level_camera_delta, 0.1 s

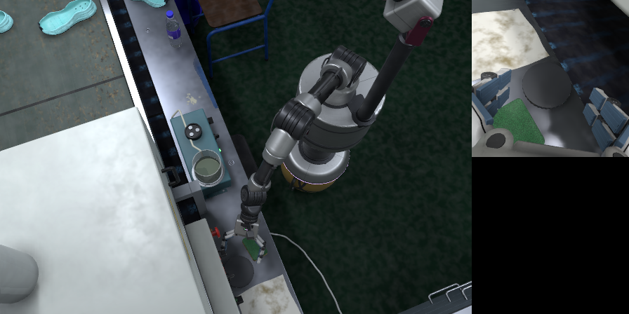R 2 1604 244, -17 66 -73, -97 0 23, 120. Camera 1726, -1 93 37, 100 1 0

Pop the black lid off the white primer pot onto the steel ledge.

R507482528502499499500
